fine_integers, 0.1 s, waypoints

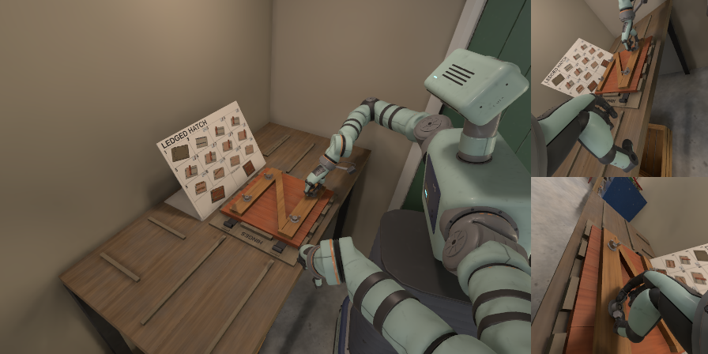R 440 -126 50, 0 0 -100, 74 67 0, 3, tips 5 27 91, 16 48 92, 5 38 52. L 394 252 122, 0 0 -100, -64 77 0, 27, tips 13 -12 91, 13 -67 91, 6 -37 62. Base. Camera 381 671 713, 23 -77 -60, -95 -30 1
43968,-12632,4955,-12803,-28683,-6,308,497,2736,9054,1636,4796,9183,538,3813,5248,39362,25247,12191,10654,-29552,-8,2706,1300,-1214,9077,1301,-6694,9144,557,-3666,6243,0,0,0

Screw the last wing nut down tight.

44000,-12711,4887,-13303,-28396,27,0,2153,4726,7629,1911,3216,8020,538,3815,5239,39385,25301,12157,10655,-29554,-25,2698,1382,-1225,9097,1344,-6737,9111,558,-3667,6254,-46,5,6
